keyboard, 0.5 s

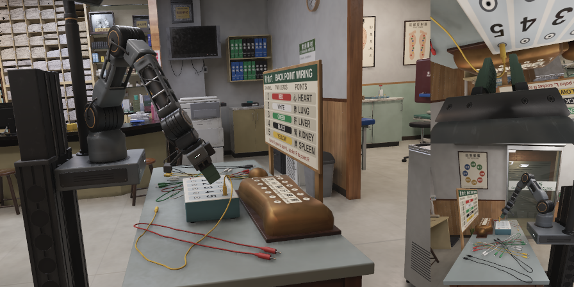R -22 257 961, 50 86 6, -11 -1 99, 25. Base. Camera 390, -1 16 99, 100 6 0

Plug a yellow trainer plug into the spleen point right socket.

> a64 r44 w18 i22 e20 j7 z11
